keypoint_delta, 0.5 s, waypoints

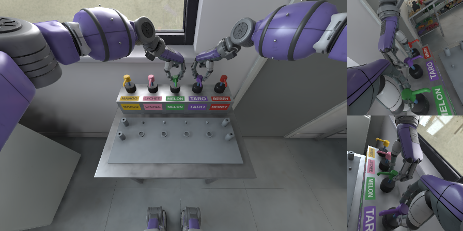R 121 353 464, -4 100 -2, -81 -2 59, 24, tips 15 27 124, 25 65 125, 6 65 125, -10 43 56. L 9 354 465, 4 100 3, -94 5 -34, 24, tips 15 -26 124, 24 -64 126, 6 -64 125, -10 -43 56. Base. Head 0 55. Camera 547, 0 82 57, 100 0 0

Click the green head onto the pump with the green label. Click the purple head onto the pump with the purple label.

R500501500517501488483500513t500490500i499511500m500511500r500499505 L500501500480501493520499508t500509500i500487500m500488500r500503508 B500500500 E500500
